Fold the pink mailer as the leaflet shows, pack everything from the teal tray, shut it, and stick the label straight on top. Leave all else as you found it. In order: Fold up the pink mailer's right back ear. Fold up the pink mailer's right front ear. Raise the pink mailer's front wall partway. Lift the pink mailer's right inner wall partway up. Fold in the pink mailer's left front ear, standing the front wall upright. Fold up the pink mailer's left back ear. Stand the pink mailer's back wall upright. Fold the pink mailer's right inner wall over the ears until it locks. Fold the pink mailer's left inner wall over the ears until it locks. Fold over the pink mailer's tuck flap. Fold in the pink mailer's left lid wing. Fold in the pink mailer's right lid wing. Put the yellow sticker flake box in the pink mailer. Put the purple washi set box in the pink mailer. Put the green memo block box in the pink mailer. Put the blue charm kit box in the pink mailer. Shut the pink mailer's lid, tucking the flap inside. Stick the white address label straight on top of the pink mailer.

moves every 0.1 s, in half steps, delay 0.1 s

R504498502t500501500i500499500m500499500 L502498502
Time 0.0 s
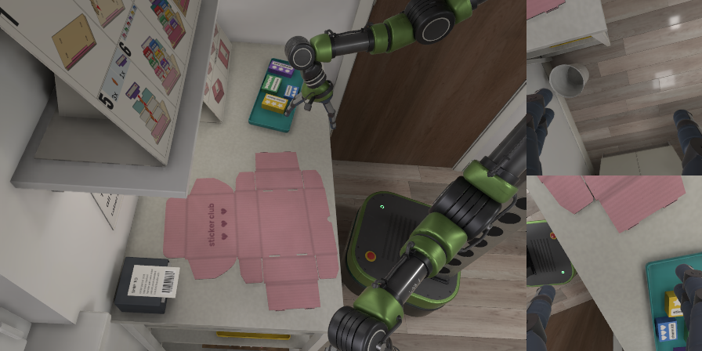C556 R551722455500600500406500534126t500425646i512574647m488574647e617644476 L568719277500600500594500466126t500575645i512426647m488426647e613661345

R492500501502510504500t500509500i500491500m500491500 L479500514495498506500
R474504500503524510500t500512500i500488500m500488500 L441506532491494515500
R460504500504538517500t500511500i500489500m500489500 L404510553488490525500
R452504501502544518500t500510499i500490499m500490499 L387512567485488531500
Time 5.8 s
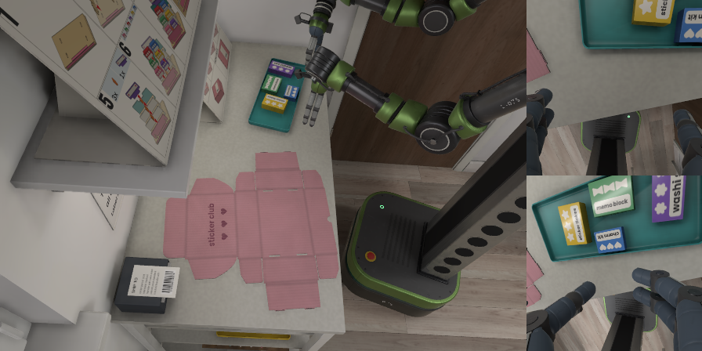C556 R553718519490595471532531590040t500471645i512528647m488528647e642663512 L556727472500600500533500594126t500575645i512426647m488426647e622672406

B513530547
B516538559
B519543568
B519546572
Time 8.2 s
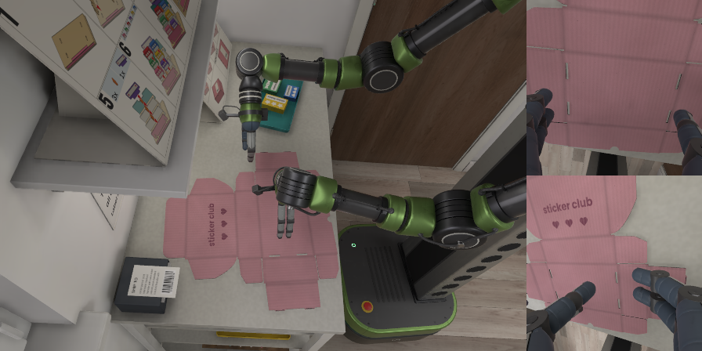C556 R504718416503595469491531595040t500471645i512528647m488528647e588663448 L527727376500600500490500600126t500575645i512426647m488426647e615672343

R504516500e496516500 L502516500e496516500
R504530500e496530500 L504530500e496532500
R504536500e496540500 L504538500e496540500
R502528500e496530500 L502528500e496532500
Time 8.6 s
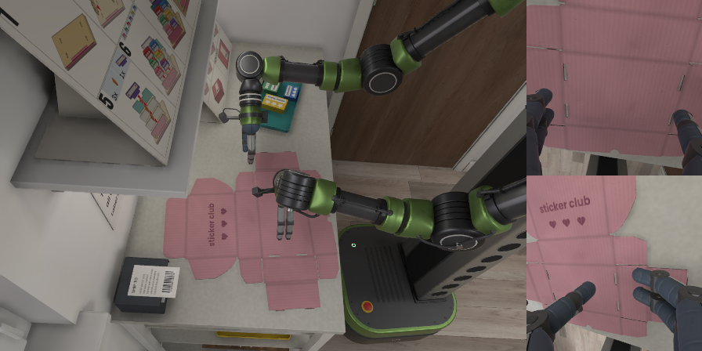C556 R505721416503595469491531595040t500471645i512528647m488528647e588665448 L528731376500600500490500600126t500575645i512426647m488426647e615674343

hold
R502504498
hold
hold
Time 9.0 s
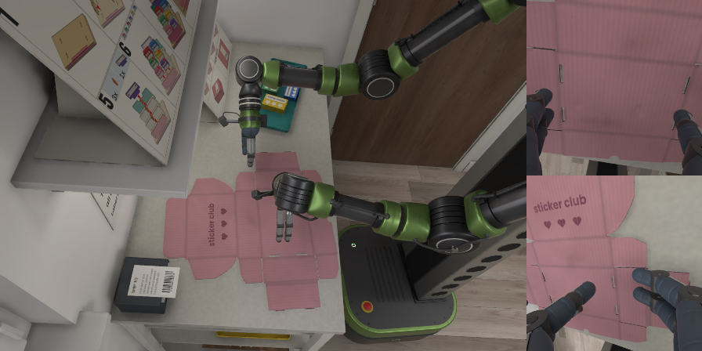C556 R504724416503595469491531595040t500471645i512528647m488528647e588670448 L527733376500600500490500600126t500575645i512426647m488426647e615679343

R500530504 L500524496
R495560510 L498548496
R493586513 L497566494
R493588513 L496570496
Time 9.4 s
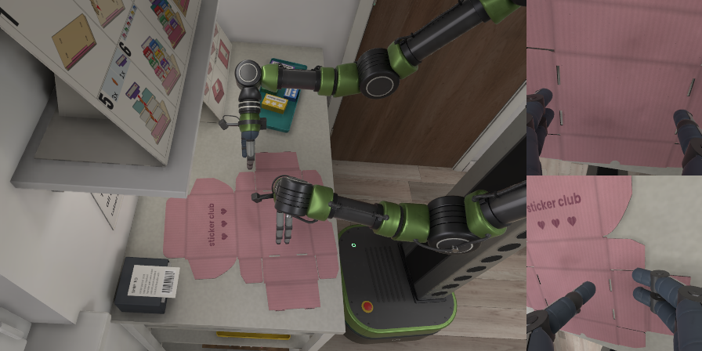C556 R504730417503595469491531595040t500471645i512528647m488528647e587669448 L527738375500600500490500600126t500575645i512426647m488426647e614678343

R497566510 L498564496
L500554498
L502540498
L502532498
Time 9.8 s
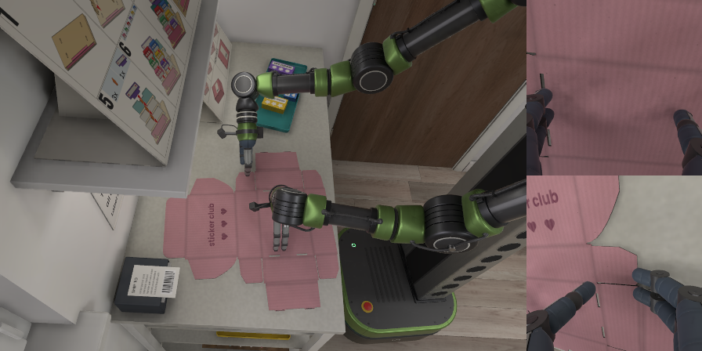C556 R503740418503595469491531595040t500471645i512528647m488528647e582665449 L527748375500600500490500600126t500575645i512426647m488426647e613678343

L502524500
L502520500
L502514500
hold
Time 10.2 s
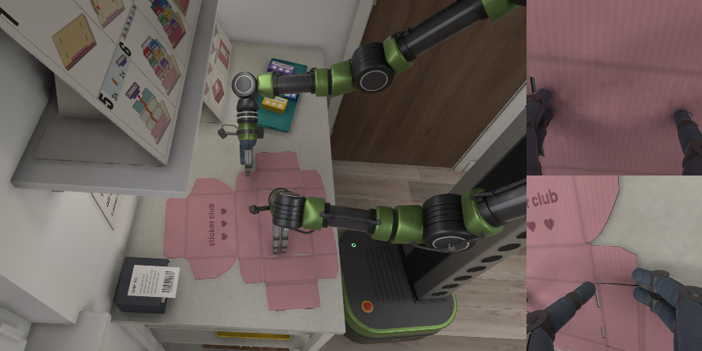C556 R503740418503595469491531595040t500471645i512528647m488528647e582665449 L527751375500600500490500600126t500575645i512425646m488425646e612677343

hold
Li500502501m500502501
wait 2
Li500503501m500503501
hold
R498500500
hold
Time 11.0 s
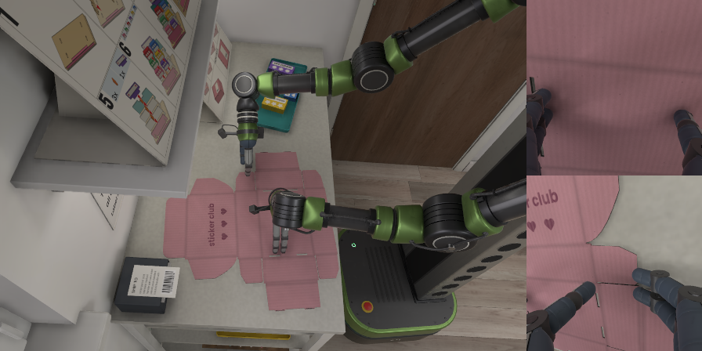C556 R503740418503595469491531595040t500471645i512528647m488528647e582665449 L527751375500600500490500600126t500575645i512425646m488425646e612677343

Li500503502m500503502
Lm500504502
Li500504502
hold
Lt500499501
R502506500 L504514498
R502516504 L504520498m500504502
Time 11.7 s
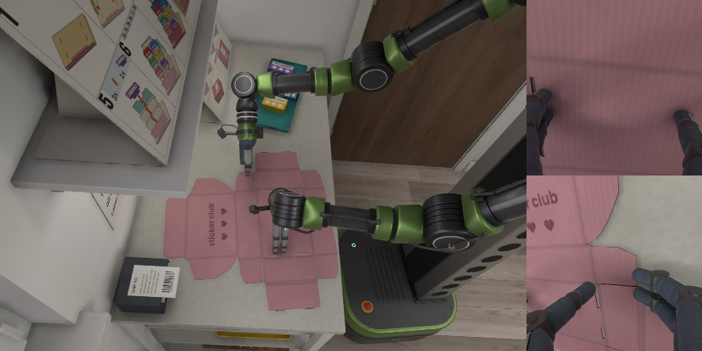C556 R503740419503595469491531595040t500471645i512528647m488528647e581665449 L526751375500600500490500600126t500576645i512425647m488425646e612677343

R501528506 L504522498i500504501
R502540504
R500544500 Lm500505501
R498538496 Lt500498500i500505502
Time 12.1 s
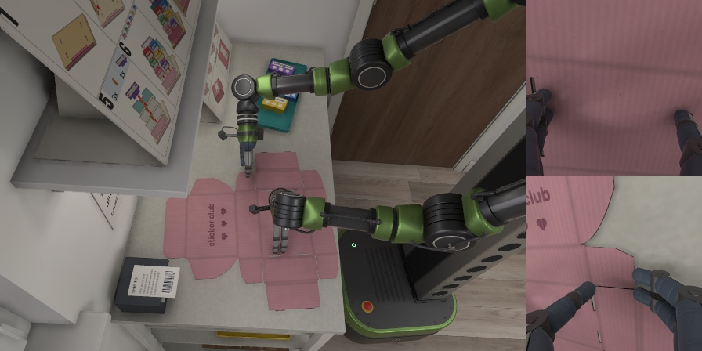C556 R503744419503595469491531595040t500471645i512528647m488528647e579663449 L526751375500600500490500600126t500576646i512425646m488425647e611677343

R499526492
R501514490
R501506486 Lm500506502
R502502484 Lm500506503
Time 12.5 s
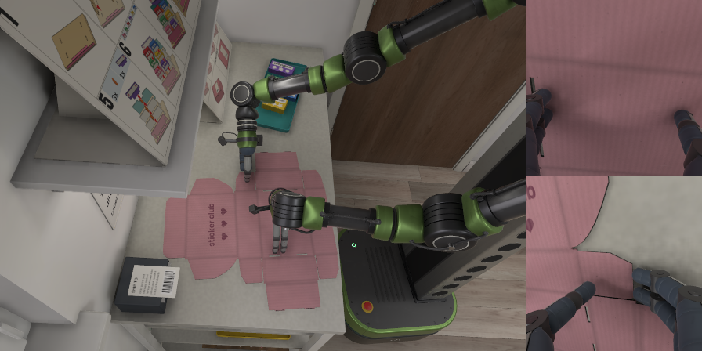C556 R503749418503595469491531595040t500471645i512528647m488528647e574658449 L526751375500600500490500600126t500576645i512425646m488425646e611677344

R502500484 Li500506502
hold
R503496492 Lm500507503
R503488494 Lt500498501i500507503
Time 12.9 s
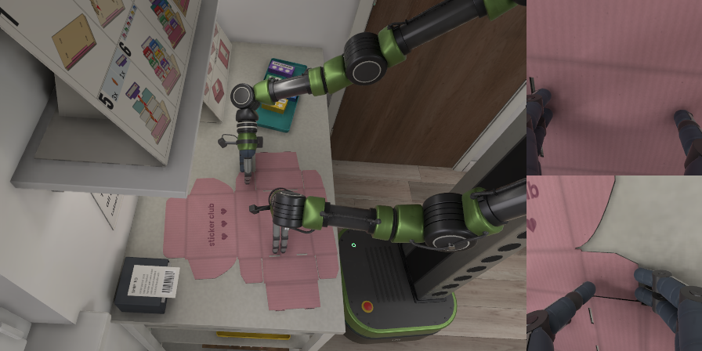C556 R503749417503595470491531595042t500471645i512530647m488530647e575658448 L526751375500600500490500600126t500575645i512425646m488425646e611677344

R503476492i500497499m500497499
R503464490 Lt500498502m500508503
R504454484i500496499m500495499
R504448478i500495499 Lt500497502i500507503
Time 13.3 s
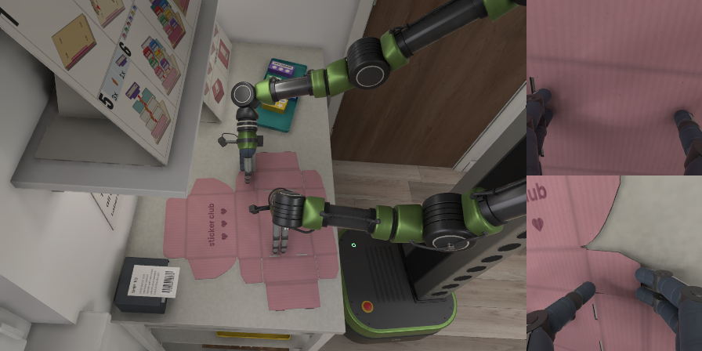C556 R503746416503595470491530595043t500471645i512531647m488531647e578662448 L526751375500600499490501600126t500576645i512425646m488425646e611677344

R505448470i500494499m500494499
R504452462i500493499m500493499 Li500507503m500508503
R504458456 Lt500497501
R505468452i500494499m500494499
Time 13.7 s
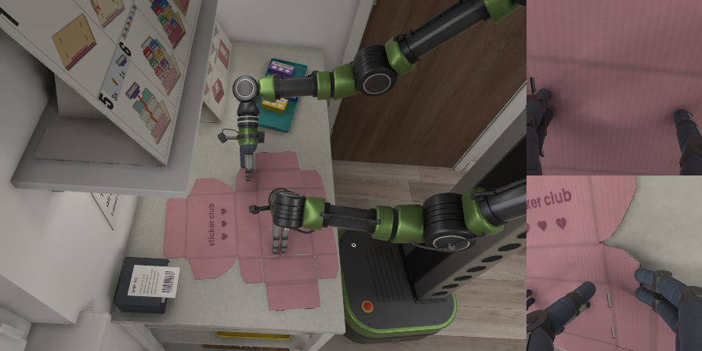C556 R504738413503595470491530595042t500471645i512530647m488530647e583666446 L526751375500600500490500600126t500575646i512425647m488425646e611677343

R503476472m500495499
R499482506
R498496538496500502500i500499500 Li500508503
R497514554493500505500i500502501m500502501 Lm500508503
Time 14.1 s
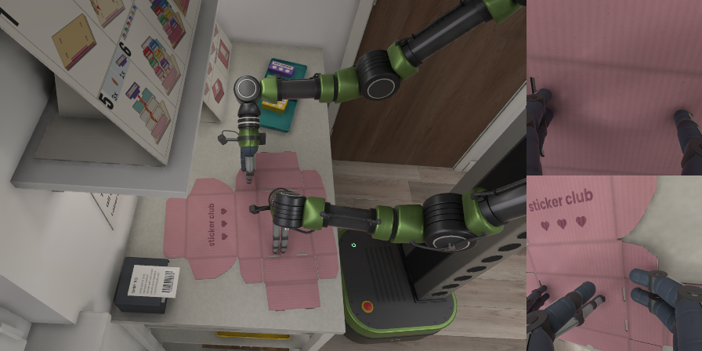C556 R504733408503595470491530595036t500471645i512524646m488525646e585668445 L526751375500600500490500600126t500576645i512426647m488426646e611677344

R497534554491500507500i500503501m500504501 Lt500496501m500508503
R497546552491500509500i500503501
R498542542493500507500 Li500508502
R500528526495500506500 Lm500509503
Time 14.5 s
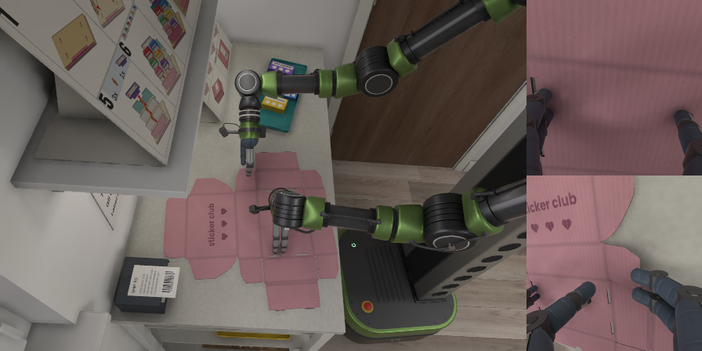C556 R504737416500594466490534593039t500471645i512526647m488527646e585667449 L526751375500600499490501600126t500576645i512426647m488426646e611677344

Ri500501500
hold
Lt500495502
Li500508503
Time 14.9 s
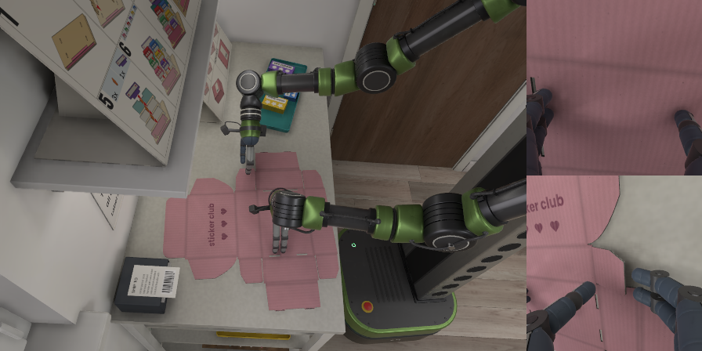C556 R503740420497593464489536593040t500471645i512528647m488528647e584667451 L526751375500600499490501600126t500576645i512426646m488426646e611677344

hold
Lt500495503
R500516500496500504500
R500546502487498509500
R503556492481498510500
R504542476479498508500 Li500508504
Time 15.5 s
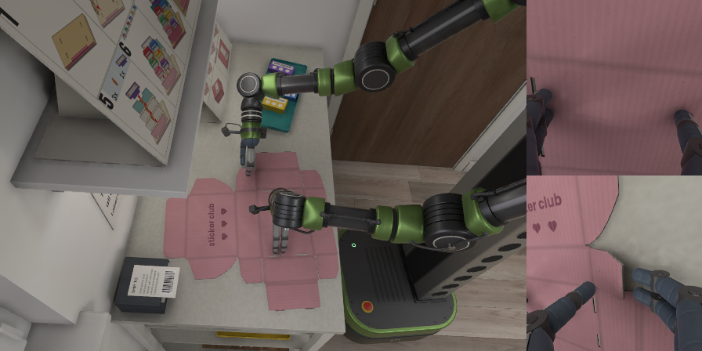C556 R503744420495592460487539591040t500471645i512528647m488528647e583666451 L526751375500600500490500600126t500576645i512426646m488426646e611677344

R504514458483500504500 Lm500510504
R505492444490500501500 Lt500494502
R506474440496500498500 L504522498
R504458442499500492500
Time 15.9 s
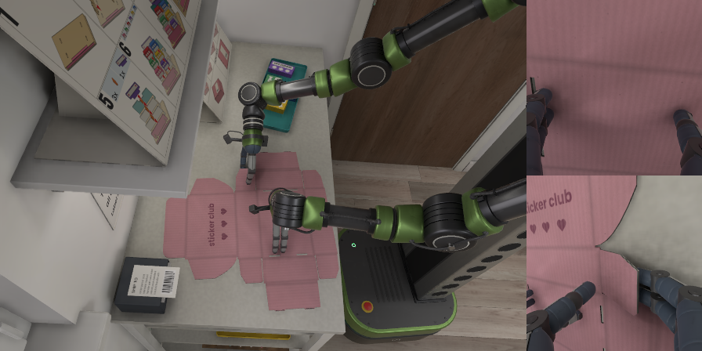C556 R504746413493588453486546588040t500471645i512528647m488528647e580663451 L526751375500600500490500600126t500575646i512426647m488426647e611677343

R504454442501500488500
R502458438501500486500
R505474432501500486500 Li500509502
R503492430501500486500
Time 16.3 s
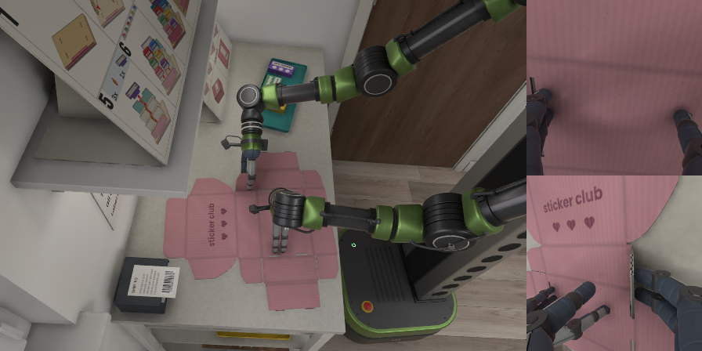C556 R505740404499588453489546588041t500471645i512529647m488529647e583666447 L526751375500600499490501600126t500575645i512425647m488426647e611677344

R503510432499500488500i500498499m500499500
R502526438
R503534450m500498500
R503536466
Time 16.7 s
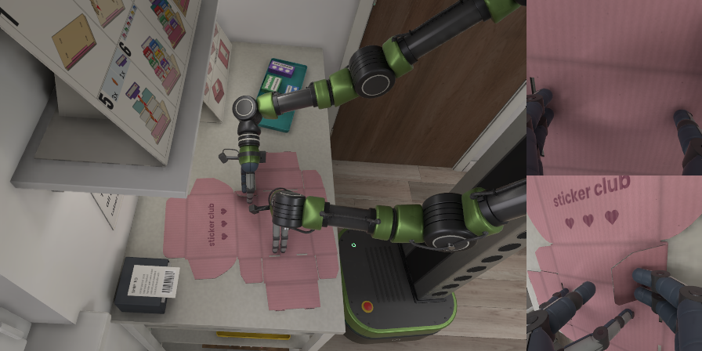C556 R505741393504588453492547588040t500471645i512528646m488529647e579663442 L526751375500600499490501600126t500575645i512426646m488426647e611677344

R502532478i500500501e431424481 Li500508503
R503524486e435424486 Lm500511503
Re463456492
R502500502e516518502
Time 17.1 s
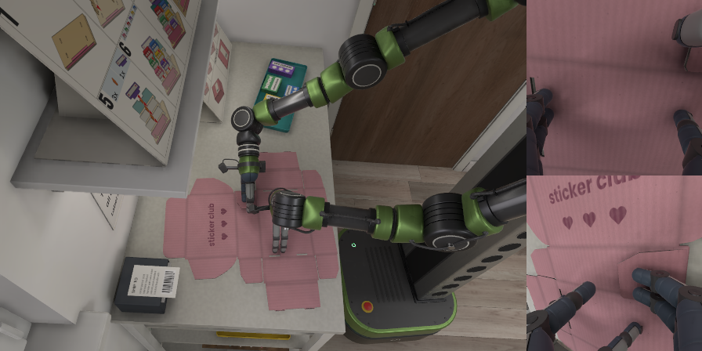C556 R506746389504588453492547588039t500471645i512528647m488527647e570653439 L526751375500600499490501600126t500575645i512426646m488426647e611677344

R503484510i500501500m500501500
R502470518
R502458524
R500448544
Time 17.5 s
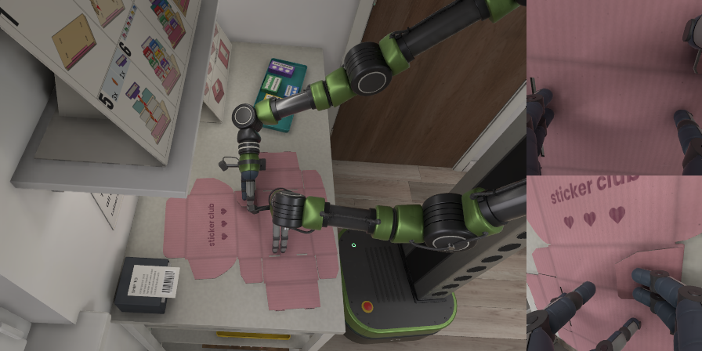C556 R506743391504588453492547588039t500471645i512527647m488527647e575659440 L526751375500600499490501600126t500575645i512426646m488426646e611677344

R498444566 Li500508504
R522466581504498500500
R554502582506498501500
R589530575510498501500 Li500508503
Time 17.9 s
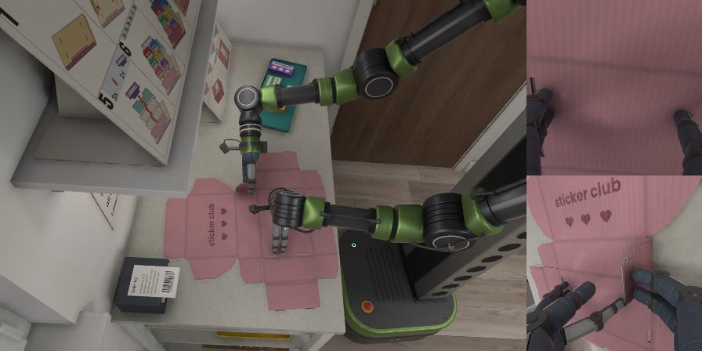C556 R507736401504589454491546588040t500471645i512528647m488528647e583666444 L526751375500600499490501600126t500575645i512426647m488427646e611677344

R608540567512498501500 Lm500510504
R616534563512498501500
R621528558512500501500
R623520556512500501500
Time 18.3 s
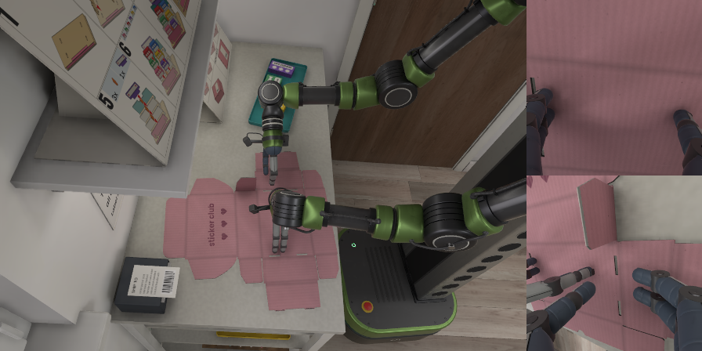C556 R524741413503591459490541591040t500471645i512528647m488528647e601677448 L526751375500600499490501600126t500575645i512426647m488427647e611677344

R628512550514500499500 Li500508502m500509503
R628502548514500499500
R629496543514502499500
R598506529 Li500507502
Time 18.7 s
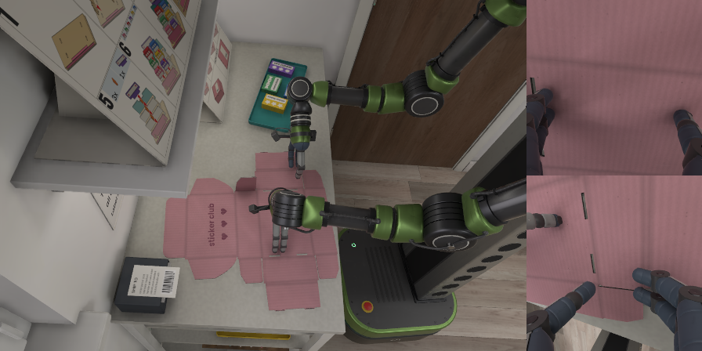C556 R544743421503594466490534594040t500471645i512528647m488528647e623685448 L526751375500600499490501600126t500575645i512427647m488427647e611677344

R559526514
R522534502 Lt500495503m500508503
R504534496
R499524492
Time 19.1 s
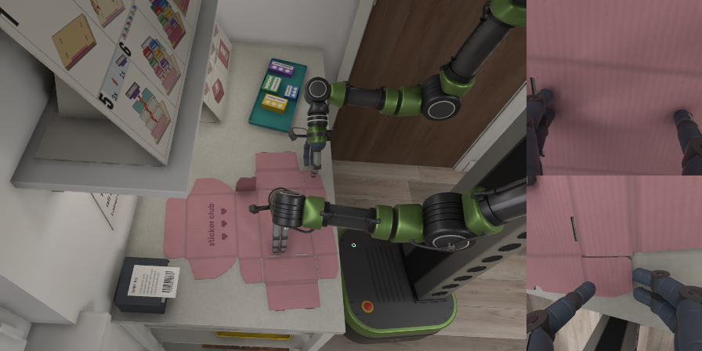C556 R554747424502595469491531595040t500471645i512528647m488528647e636686447 L526751375500600499490501600126t500575646i512427647m488427647e611677344

R499514488 Li500506502
R502506484
R502500484
R501500486
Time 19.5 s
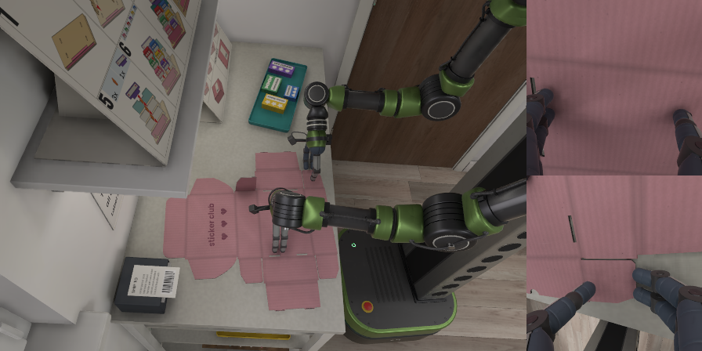C556 R554749422503595469491531595040t500471645i512528647m488528647e635686447 L526751375500600500490500600126t500575646i512427647m488427647e611677344

R499498492 Lt500495501i500505502
R499492494 Lm500507503
R498484496i500497499
R499472494m500496499 Lt500495501
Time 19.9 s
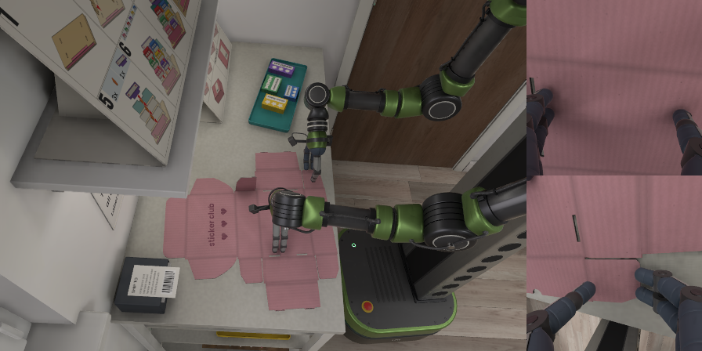C556 R555748421503595469491531595042t500471645i512531647m488531647e636686447 L526751375500600500490500600126t500574646i512426646m488426647e611677344

R499462490i500496499
R500452482m500495499 Lt500496501
R502448476i500495499
R503448468m500495499 Lt500496502i500506503m500508502
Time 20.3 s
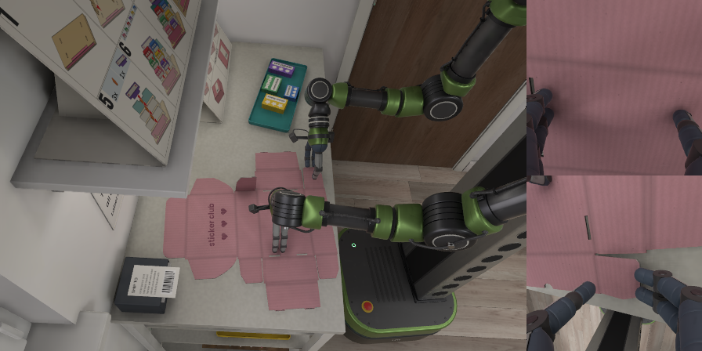C556 R555742420503595469491531595042t500471645i512530647m488530647e637686447 L526751375500600499490501600126t500574645i512426646m488426647e611677344

R504452460m500494499
R502460456i500496500 Lt500496502
R502470456i500496500
R500478484 Lt500496502i500505502
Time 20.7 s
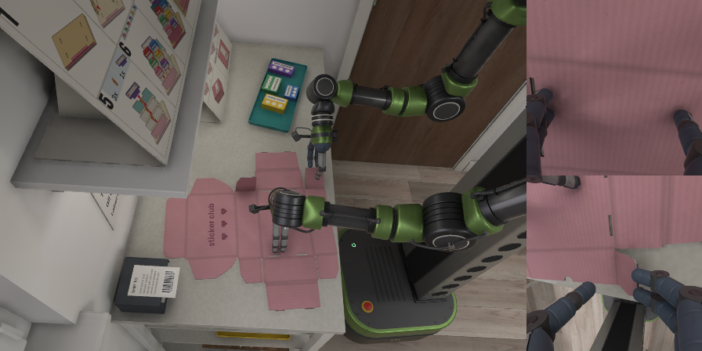C556 R555734414502595469491531595039t500471645i512526646m488527646e638686447 L526751375500600499490501600126t500575645i512426647m488426646e611677344

R498484522i500501500m500500501
R494514560496500500500i500503500m500503501
R492548580490500499500
R493556568490500499500
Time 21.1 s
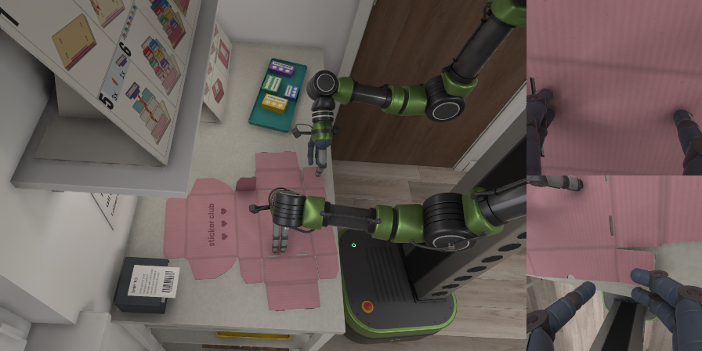C556 R555733418502595468491532594038t500471645i512526646m488526647e638686447 L526751375499600499490501600126t500575645i512426647m488427646e611677344

R494540542492500499500
hold
Lt500496502m500506503
Li500505501
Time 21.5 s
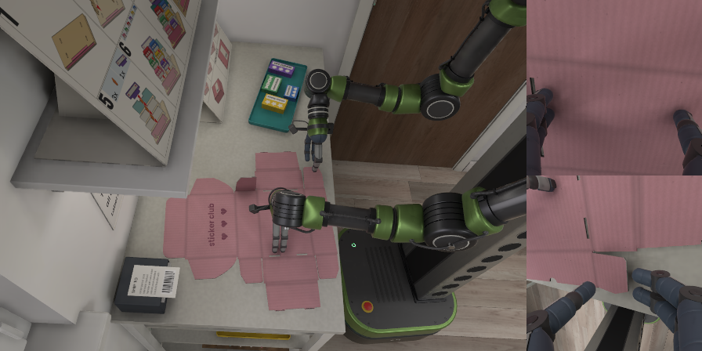C556 R554740425503593464491536593039t500471645i512528646m488527647e635686448 L526751375499600499490501600126t500575645i512426647m488427646e611677344

hold
Lt500496502
hold
Li500504502
R498502498
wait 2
Lm500506502
Lt500497501
hold
R500512500498500500500 Li500504501
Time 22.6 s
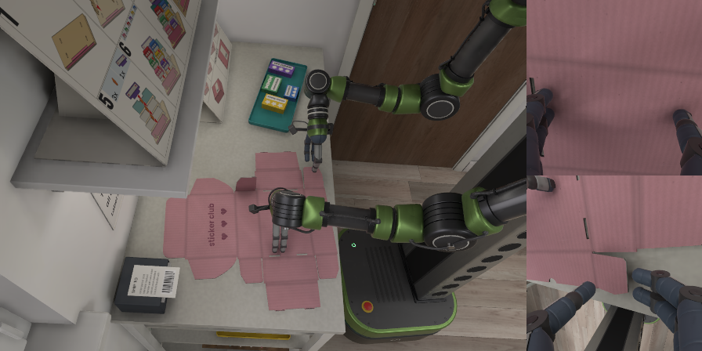C556 R554740425503593464491536593039t500471645i512528646m488527647e635686448 L526751375500600500490500600126t500575646i512426647m488426647e611677344

R500540500490500499500
R501558494484500498500
R502548476480500498500
R504524460482500498500
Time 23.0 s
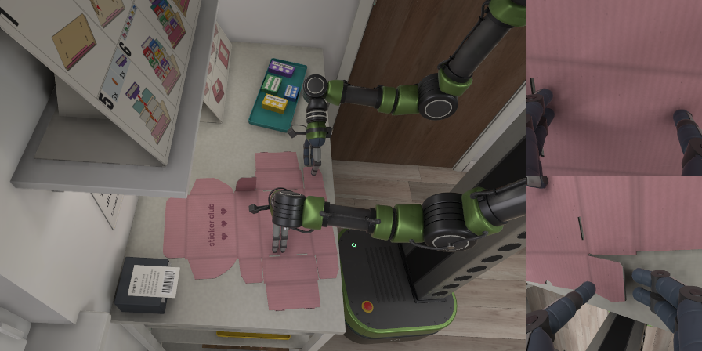C556 R554746424504591459491541591039t500471645i512528646m488527647e634686448 L526751375500600499490500600126t500575646i512426646m488426647e611677344

R505496446 Li500503502
R506478442
R506460442
R506452442
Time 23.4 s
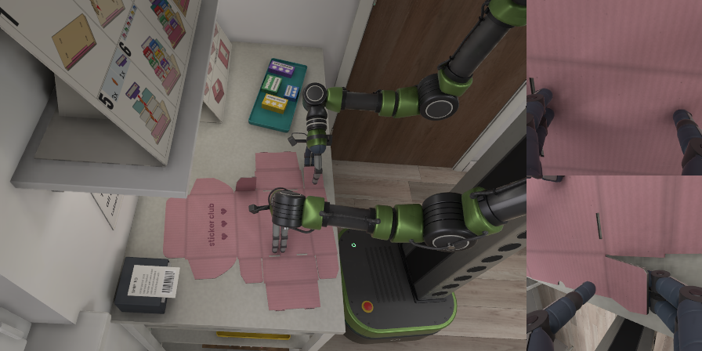C556 R555745416504588454492547588040t500471645i512528646m488528647e634686448 L526751375500600500490500600126t500575646i512426647m488426647e611677344

R506456438
R506470434
R505488430i500499500
R505506432 Lt500498501
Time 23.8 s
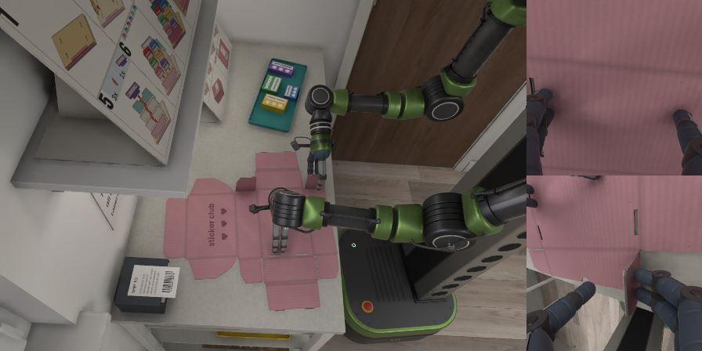C556 R556739406504589454491547588041t500471645i512529646m488529647e637686447 L526751375500600500490500600126t500575646i512426647m488426647e611677344

R506522436m500499499
R505534446
R504540460m500498499
R500538474
